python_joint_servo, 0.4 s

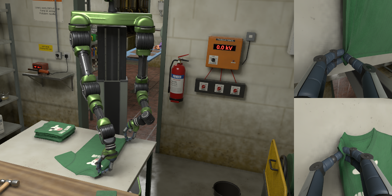R joints -18 35 35 7 -47 128, 655 -83 826, 5 -41 -91, -49 -81 34, 0, tips 0 -10 145, 12 6 147, -12 8 147. L joints 1 -16 95 53 -107 65, 276 100 826, -15 -30 -94, -41 -85 34, 0, tips 0 9 145, 12 -5 147, -12 -4 146. Torso joints 749. Base. Camera 2044 -65 1768, -93 15 -33, 15 99 4
right.servo_j([-0.315, 0.611, 0.616, 0.117, -0.822, 2.240])
right.gripper.move(0.000)
right.move_thumb(0.000, -0.010, 0.145)
right.move_index(0.012, 0.006, 0.147)
right.move_middle(-0.012, 0.008, 0.147)
left.servo_j([0.025, -0.288, 1.651, 0.927, -1.861, 1.134])
left.gripper.move(0.000)
left.move_thumb(0.000, 0.009, 0.145)
left.move_index(0.012, -0.005, 0.147)
left.move_middle(-0.012, -0.004, 0.146)
torso.move(0.749)
base.move(0.000, 0.000, 0.000)

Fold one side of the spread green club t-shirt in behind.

right.servo_j([-0.315, 0.612, 0.614, 0.115, -0.820, 2.240])
right.gripper.move(0.034)
right.move_thumb(0.000, -0.031, 0.145)
right.move_index(0.012, 0.027, 0.147)
right.move_middle(-0.012, 0.029, 0.146)
left.gripper.move(0.033)
left.move_thumb(0.000, 0.030, 0.145)
left.move_index(0.012, -0.028, 0.146)
left.move_middle(-0.012, -0.027, 0.147)
